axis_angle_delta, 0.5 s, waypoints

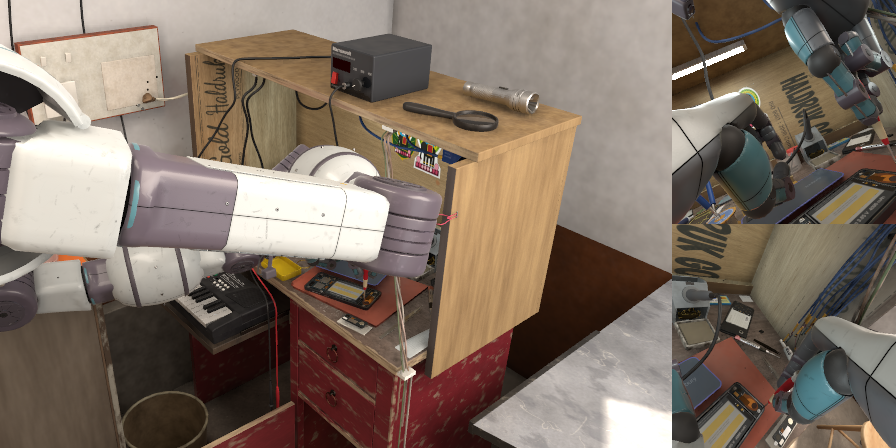R 742 -19 863, 7 -4 -100, 59 -81 8, 0, tips 21 44 153, 25 70 155, 9 56 79. L 793 100 829, 71 -25 -65, -66 5 -75, 0, tips 24 -45 133, 27 -72 135, 9 -54 93. Base. Camera -74 -853 1592, 58 66 -47, 76 -65 3

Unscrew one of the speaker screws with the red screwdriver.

right position: 0.0 0.1 -0.5; thumb: 0.2 1.3 -0.4; index: 0.2 -1.4 -0.5; middle: 0.0 0.0 0.0
left position: 0.0 0.0 0.0; thumb: 0.0 0.0 0.0; index: 0.0 0.0 0.0; middle: 0.0 0.0 -0.1
base: 0.0 0.0 0.0
